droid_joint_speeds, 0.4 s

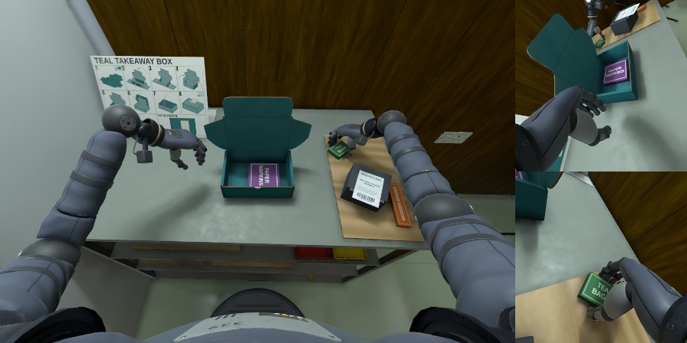R joints 46 28 -25 47 63 -61 -48, 678 -320 823, 0 0 -100, 79 61 0, 64, tips 15 6 125, 21 85 125, 4 85 125, -12 85 122, -26 83 111. L joints 29 34 -19 102 65 -86 -33, 520 200 933, 0 0 -100, -47 88 0, 30, tips 15 -24 124, 21 -69 126, 4 -69 125, -12 -69 121, -27 -71 109. Torso joints 735. Base. Head 0 54. Camera 123 0 1437, 59 0 -81, 0 -100 0

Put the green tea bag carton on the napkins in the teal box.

[0.00, 0.00, 0.00, 0.00, 0.00, 0.00, 0.00, 0.47, 0.000, 0.011, 0.000, 0.000, -0.015, 0.000, 0.000, -0.015, 0.000, 0.000, -0.015, 0.000, 0.000, 0.010, -0.001, 0.00, 0.00, 0.00, 0.00, 0.00, 0.00, 0.00, 0.68, 0.000, 0.000, 0.000, 0.000, 0.000, 0.000, 0.000, 0.000, 0.000, 0.000, 0.000, 0.000, 0.000, 0.000, 0.000, 0.000, 0.000, 0.000, 0.000, 0.00, 0.00]
